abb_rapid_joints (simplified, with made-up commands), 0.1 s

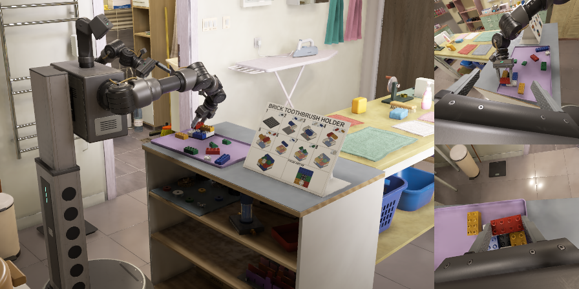R joints 98 -2 -131 53 -21 50 -110, 636 48 62, -16 55 -82, 96 28 -1, 62. L joints 68 54 -36 132 -64 -4 -101, 506 167 291, 49 -75 -44, -85 -32 -42, 110. Torso joints 717. Base. Camera -842 -2090 870, 56 75 -33, 80 -60 0
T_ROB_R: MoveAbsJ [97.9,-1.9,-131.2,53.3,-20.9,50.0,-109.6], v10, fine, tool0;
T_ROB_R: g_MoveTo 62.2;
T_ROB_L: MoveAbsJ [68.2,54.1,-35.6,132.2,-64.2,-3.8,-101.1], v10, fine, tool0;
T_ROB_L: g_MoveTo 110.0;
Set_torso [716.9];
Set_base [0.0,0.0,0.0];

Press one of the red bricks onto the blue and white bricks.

T_ROB_R: MoveAbsJ [97.5,-1.9,-131.4,53.1,-20.8,49.8,-109.8], v40, fine, tool0;
T_ROB_R: g_MoveTo 50.0;
Set_base [-0.1,0.0,0.0];
